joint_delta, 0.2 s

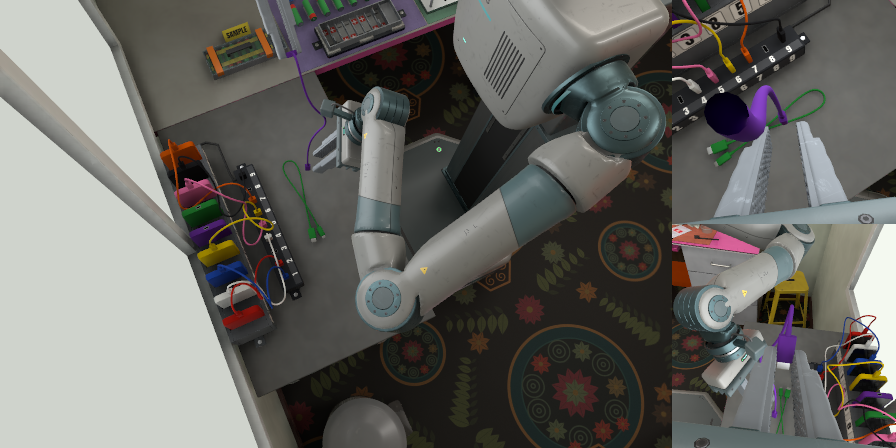R joints 95 67 -77 129 127 -52 -30, 455 -136 469, 4 82 -57, 100 -5 0, 16. L joints 70 14 -95 134 40 -97 91, 445 -52 167, 43 -21 -88, -43 -90 0, 26. Torso joints 802. Base. Camera 609 388 1226, -12 -27 -96, -91 42 0

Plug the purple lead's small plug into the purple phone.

R500500500500500501500484 L485486477460450508520496 B500500500
